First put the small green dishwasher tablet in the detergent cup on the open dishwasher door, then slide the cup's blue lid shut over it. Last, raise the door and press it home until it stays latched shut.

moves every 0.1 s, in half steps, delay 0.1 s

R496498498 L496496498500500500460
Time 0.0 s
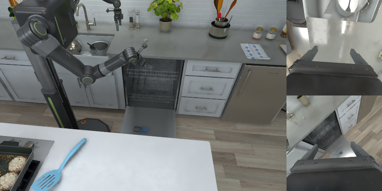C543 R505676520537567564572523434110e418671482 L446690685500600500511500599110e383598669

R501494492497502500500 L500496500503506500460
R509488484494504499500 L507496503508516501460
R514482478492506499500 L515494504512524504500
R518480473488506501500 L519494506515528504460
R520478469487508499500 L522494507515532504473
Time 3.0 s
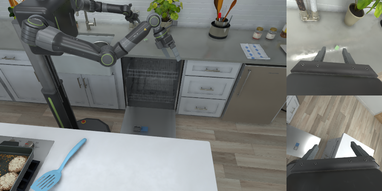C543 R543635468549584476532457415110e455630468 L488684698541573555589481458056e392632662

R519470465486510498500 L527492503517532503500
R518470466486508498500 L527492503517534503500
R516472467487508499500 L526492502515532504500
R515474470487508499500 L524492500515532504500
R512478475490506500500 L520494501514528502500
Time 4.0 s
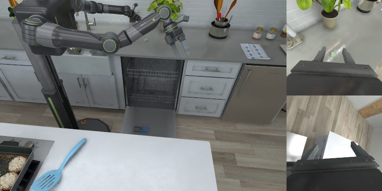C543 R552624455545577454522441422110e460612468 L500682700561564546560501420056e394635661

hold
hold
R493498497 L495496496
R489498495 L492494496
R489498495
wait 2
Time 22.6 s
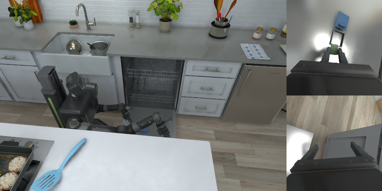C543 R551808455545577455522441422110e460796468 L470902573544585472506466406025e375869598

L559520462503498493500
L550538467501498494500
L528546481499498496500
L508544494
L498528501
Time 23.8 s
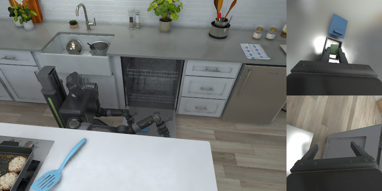C543 R551808455545577455522441422110e460796468 L483913564549583473506466406025e383871587

hold
hold
L500498500500500500505
hold
hold
L500498500
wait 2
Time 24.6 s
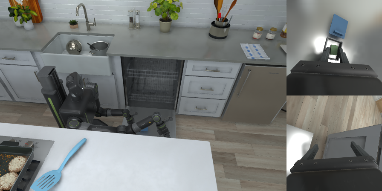C543 R551808455545577455522441422110e460796468 L483914565549583473506466406030e383871587

L500482500
L502454499
L523448498504496492497
L561464496510490483500
L589480494511486478500
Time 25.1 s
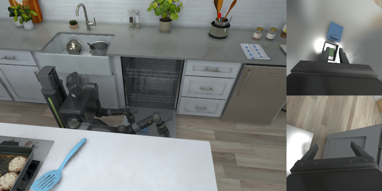C543 R551808455545577455522441422110e460796468 L487905565553581476507468406030e385871587

L597488496513486474500
L580506495511488478500
L547530497507492485497
L519534499
L504516499500498497497
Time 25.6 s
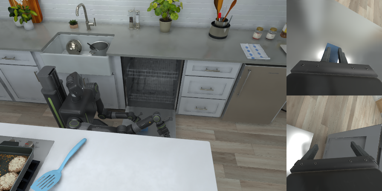C543 R551808455545577455522441422110e460796468 L507908563568572489511474404024e397870580

hold
L497500500500500500497
hold
L498500501500500500497
hold
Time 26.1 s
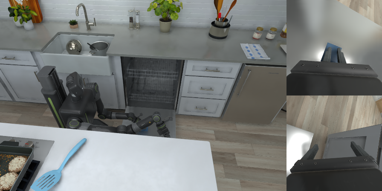C543 R551808455545577455522441422110e460796468 L507909563568572489512474404015e397870579

L500498500502500499497
hold
L499498498499500498497
hold
L498498501500500500497
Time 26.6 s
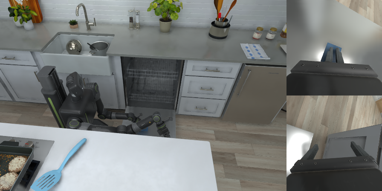C543 R551808455545577455522441422110e460796468 L507909563569572489511474404009e397870579

hold
L494498502500500500495
L477500502
L456500504
L441498507
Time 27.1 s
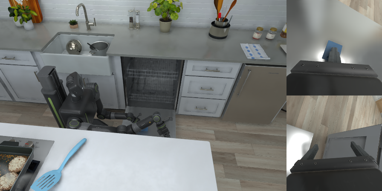C543 R551808455545577455522441422110e460796468 L503909564569572489511474404000e394870579

L434500507
L434502507
L439502506
L450502506
L465504502
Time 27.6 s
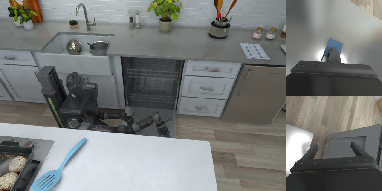C543 R551808455545577455522441422110e460796468 L486909566569571489511474404000e377871577

L478504500
L488504501
L493504500
L493504500
L491502501
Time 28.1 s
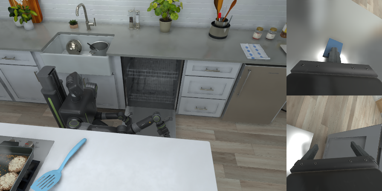C543 R551808455545577455522441422110e460796468 L482909566569571489511474404000e371870576

L493502500
hold
L497500500
L504486499
L510478498
L509482499
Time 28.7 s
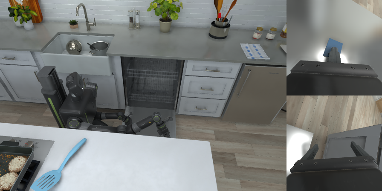C543 R551808455545577455522441422110e460796468 L481908566569572489511474404000e371870576

hold
hold
L497510500
L494520499
L492516499
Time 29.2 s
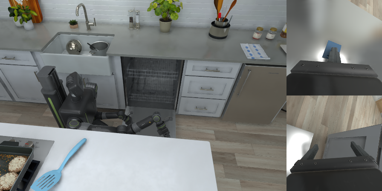C543 R551808455545577455522441422110e460796468 L482907566569572489511474404000e372870576

L490508500
L491500501
L488500501
L487500502
L486502500500498503500
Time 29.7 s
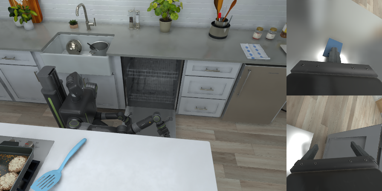C543 R551808454545577455522441422110e460796468 L481909566570571489511474404000e370870575

hold
L487504502
hold
hold
L491474501499500506500
L493446505500500507500
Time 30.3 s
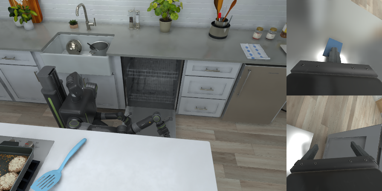C543 R551808455545577455522441422110e460796468 L481909566570570489512474404000e369870575

L489440527503494498500
L479456554505486487500
L465480576505482479500
R498498501 L459500587506480474500
L451508590508484470500
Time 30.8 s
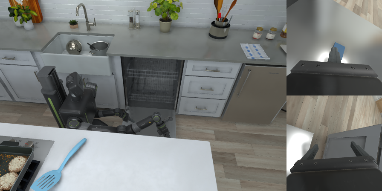C543 R551808455545577455522441422110e460796468 L475898577575566497518475405000e361869581

L443508586510488469500
R497498500 L436508576511496470500
L434510563509504474500
L450506540505506482500
L470504516501506492500
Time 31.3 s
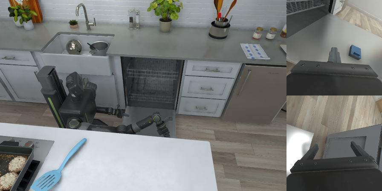C543 R551808455545577455522441422110e460796468 L460900599590543507518477404000e339859596

R499500498 L480504507499506496500
L482504505500506497500
L481506504500506497500
L481504504502508496500
L481502508501506494500
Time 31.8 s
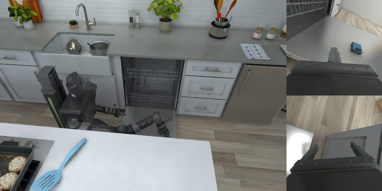C543 R551808455545577455522441422110e460796468 L453902602592538502511477403000e334854601

L481502511501504494500
L477506506500508497500
L460524499497520500500
L442546494495532503500
L445568487495534506500
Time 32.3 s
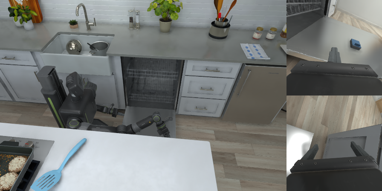C543 R551808455545577455522441422110e460796468 L446905604593535492501477403000e331850606

L460582481496532508500
L477592474496530512500
L491598472497528517500
L504598475499520513500
L520586479499512508500
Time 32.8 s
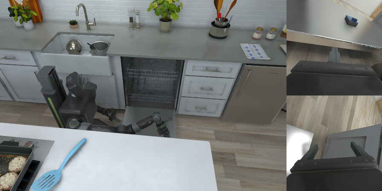C543 R551808455545577455522441422110e460796468 L436929598583543464475471408000e339855610

L542552480
L558518479
L553502482
L539498490
L521498495
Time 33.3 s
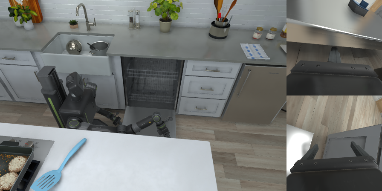C543 R551808455545577455522441422110e460796468 L447941592579545459471469409000e355863606

hold
hold
hold
L499480498
L498460494
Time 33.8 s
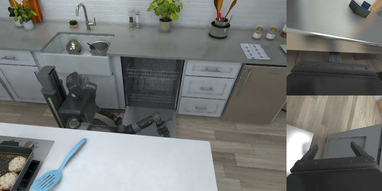C543 R551808455545577454522441422110e460796468 L450941592579546459471469409000e357864606

L498444487498502494500
L504424475494504487500
L509404467492504486500
L511400463492502486500
L515404465494500485500
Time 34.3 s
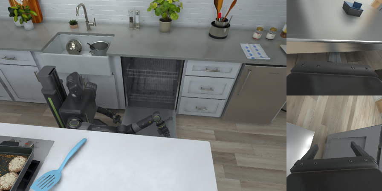C543 R551808455545577455522441422110e460796468 L448926588581541458469469410000e347860606

L517404471496498483500
L520398476498496480500
L522394480500492478500
L524394488502488479500
L524396496506486481500
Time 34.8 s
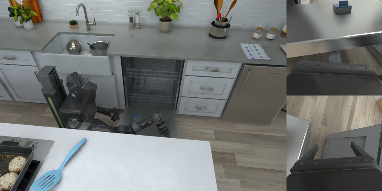C543 R551808455545577454522441422110e460796468 L448906585588529463472469409000e337856603

L524396503506482481500
L524396513506478481500
R496498498 L522400521507476483500
L521404527509474484500
L520410535508470487500
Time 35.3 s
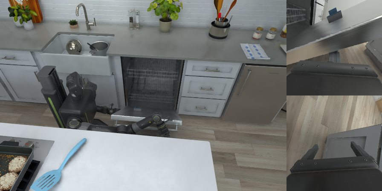C543 R551808455545577454522441422110e460796468 L452884588597518485489475404000e329852597

L520414542508468487500
L523422550508468490500
L525432553507468493500
L534432552506468491500
L538436554504468492500
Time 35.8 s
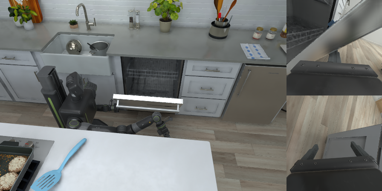C543 R551808455545577455522441422110e460796468 L458866600598510516518478404000e330854591

L545438557506468491500
L551440559508470490500
R500498500 L551444562507468493500
L549448566504468495500
R498498501 L545454568505468497500
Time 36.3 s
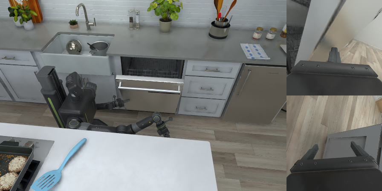C543 R551808455545577455522441422110e460796468 L466853615589505546546479413000e343861595

L546456570505470497500
L543464572504472499500
L543468575506472501500
L542474573506474501500
L538480569506478501500
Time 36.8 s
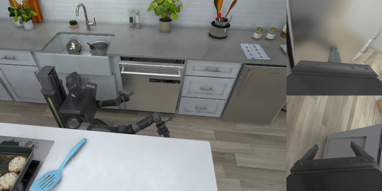C543 R551808455545577455522441422110e460796468 L474844632572504569568481429000e365864610

L529488555504482502500
L521492541504488502500
L512496524503494500500
hold
hold
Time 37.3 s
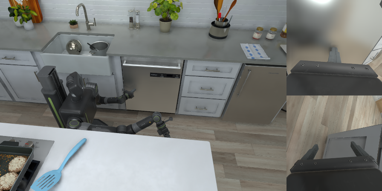C543 R551808455545577455522441422110e460796468 L479842643564502577576484437000e377862621

hold
R499498498 L486500483
L472504463498500501500
L462506449
R497498500 L454506442500502500500
L453504440500502500500
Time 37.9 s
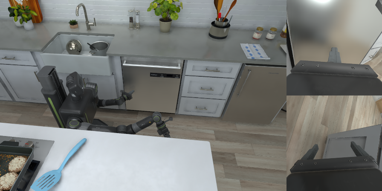C543 R551808455545577455522441422110e460796468 L474844636564503577576484438000e372866610

L454504442498502501540
L461504451498502501540
L471504462500502500540
L483502480500500500540
L494500495500500500540
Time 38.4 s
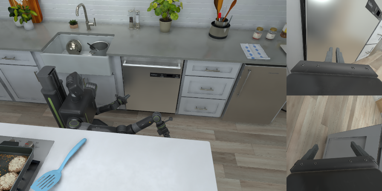C543 R551808455545577455522441422110e460796468 L463845622565505576576484436018e359868581

L499498498502500499538
L500498500
L500498500500500500500
hold
hold
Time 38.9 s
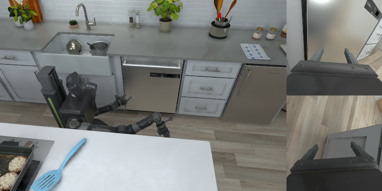C543 R551808455545577455522441422110e460796468 L462845621565504576576484437070e358868579

hold
hold
hold
hold
hold
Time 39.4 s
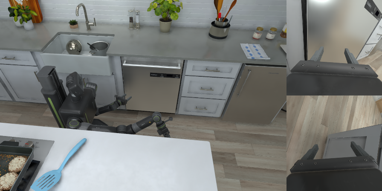C543 R551808455545577455522441422110e460796468 L462845621565504576576484437070e358868579

hold
hold
hold
hold
hold
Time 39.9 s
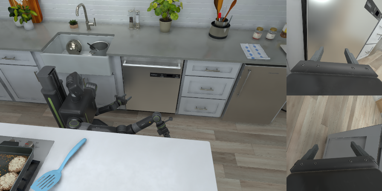C543 R551808455545577455522441422110e460796468 L462845621565504576576484437070e358868579

done
